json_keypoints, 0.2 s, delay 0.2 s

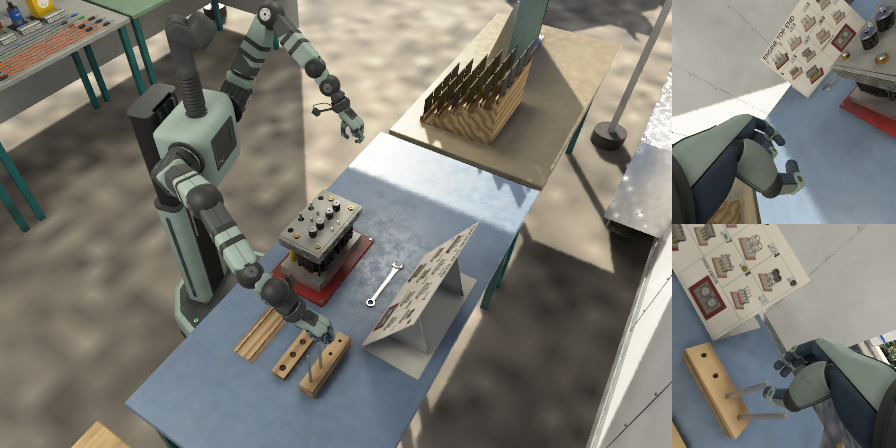R 626 -506 207, 3 0 -100, 100 0 3, 24, tips 13 21 104, 20 57 105, 5 57 105, -8 34 56. L 500 203 282, 0 0 -100, -96 29 0, 14, tips 14 -21 90, 14 -59 91, 5 -36 62, -8 -34 56. Base. Camera 907 -1173 1428, -22 64 -74, 95 31 -1
{"right": {"points": [622.4, -506.1, 327.3, 603.7, -506.2, 206.8, 647.6, -506.2, 207.9], "thumb": [12.8, 20.9, 104.3], "index": [20.1, 57.4, 105.2], "middle": [5.3, 57.4, 104.8], "ring": [-8.4, 33.7, 55.6]}, "left": {"points": [499.5, 203.2, 402.1, 483.8, 208.0, 282.0, 516.2, 198.1, 282.2], "thumb": [13.8, -20.9, 90.0], "index": [14.2, -58.5, 91.2], "middle": [5.4, -36.3, 62.2], "ring": [-8.1, -33.8, 55.6]}, "base": [0.0, 0.0, 0.000]}

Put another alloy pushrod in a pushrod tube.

{"right": {"points": [621.4, -506.6, 299.3, 601.6, -505.8, 178.9, 645.9, -505.8, 179.8], "thumb": [12.9, 20.5, 104.5], "index": [19.7, 57.1, 105.3], "middle": [5.3, 58.4, 105.1], "ring": [-8.4, 33.7, 56.4]}, "left": {"points": [499.7, 203.3, 402.0, 484.0, 207.9, 281.9, 516.2, 198.1, 282.1], "thumb": [13.7, -20.9, 90.0], "index": [14.0, -57.7, 91.6], "middle": [5.4, -36.3, 62.3], "ring": [-8.1, -33.8, 55.7]}, "base": [-0.2, 0.3, 0.000]}
